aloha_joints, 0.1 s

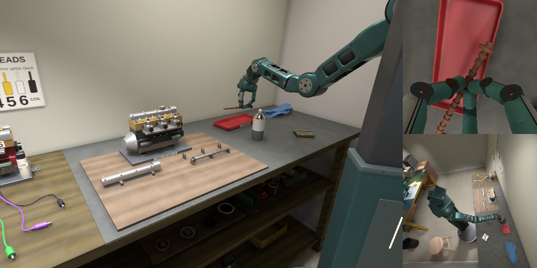R joints -50 39 67 -13 -58 -165, 491 453 110, 15 10 -98, -79 -59 -18, 4, tips 0 -15 153, 6 3 150, -7 4 150. Torso joints 779. Base. Camera -764 359 443, 90 23 -37, 25 -97 2
[-0.878, 0.685, 1.176, -0.220, -1.008, -2.873, 0.02, 0.000, -0.015, 0.153, 0.006, 0.003, 0.150, -0.007, 0.004, 0.150, 0.779, 0.000, 0.000, 0.000]

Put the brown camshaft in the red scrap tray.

[-0.882, 0.680, 1.018, -0.243, -0.783, -2.843, 0.00, 0.000, -0.003, 0.148, -0.001, -0.001, 0.146, 0.001, -0.001, 0.145, 0.779, 0.000, 0.000, 0.000]
